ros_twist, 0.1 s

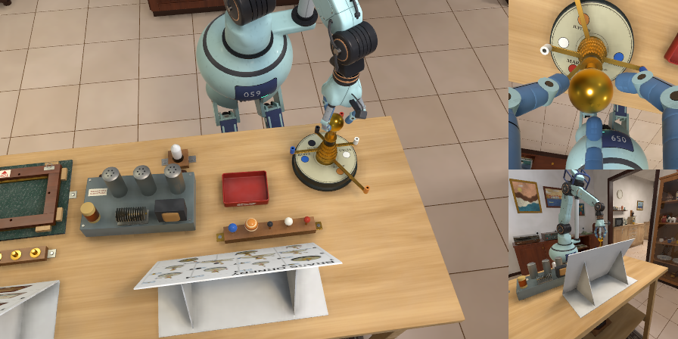R 389 117 226, 0 0 -100, -39 -92 0, 52, tips 0 -35 146, 30 15 147, -29 18 147. Base. Camera 1021 -271 1128, -51 14 -85, 26 96 0

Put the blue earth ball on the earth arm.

twist: {linear: {x: 0.044, y: -0.084, z: 0.084}, angular: {x: 0.00, y: 0.00, z: 0.40}}
gripper: {position: 0.045}
thumb: {thumb_x: 0.000, thumb_y: 0.000, thumb_z: 0.000}
index: {index_x: 0.000, index_y: 0.000, index_z: 0.000}
middle: {middle_x: 0.006, middle_y: -0.010, middle_z: 0.000}
cmd_vel: {linear: {x: 0.000, y: 0.000}, angular: {z: 0.00}}
